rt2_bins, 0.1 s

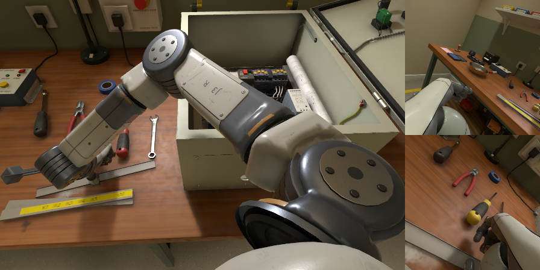R 492 -81 755, 0 0 -100, 82 -58 0, 17, tips 17 24 107, 17 69 107, 6 43 74, -10 40 66, -21 39 60. L 275 336 845, 39 -82 -42, -92 -36 -14, 96, tips 15 12 123, 21 -106 124, 4 -106 125, -13 -107 122, -28 -104 102. Camera 91 -55 1280, 42 -45 -79, -74 -68 0

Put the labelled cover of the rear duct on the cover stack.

0 125 128 129 128 128 128 201 128 128 128 128 128 128 128 128 128 128 128 128 128 128 128 128 128 128 128 128 128 0 128 128 128 128 128 128 128 128 128 128 128 128 128 128 128
